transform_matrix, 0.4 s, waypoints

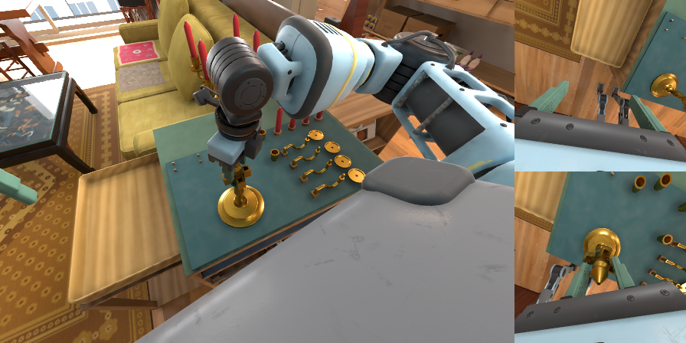R 437 -132 202, 12 7 -99, 52 -86 0, 42. L 473 225 305, 0 0 -100, 0 -100 0, 110. Base. Head -32 54. Camera 197 -39 533, 50 -31 -81, -53 -85 0
right matrix: 0.848 0.516 0.121 0.437 0.511 -0.857 0.070 -0.132 0.140 0.002 -0.990 0.202; gripper: 0.042
left matrix: 1.000 -0.001 -0.001 0.473 -0.001 -1.000 -0.003 0.225 -0.001 0.003 -1.000 0.305; gripper: 0.110
base: 0.000 0.000 0.000
head: -0.560 0.941

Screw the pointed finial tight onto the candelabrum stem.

right matrix: 0.688 0.718 0.103 0.437 0.713 -0.696 0.087 -0.131 0.134 0.014 -0.991 0.204
left matrix: 1.000 -0.001 -0.001 0.473 -0.001 -1.000 -0.003 0.224 -0.001 0.003 -1.000 0.306
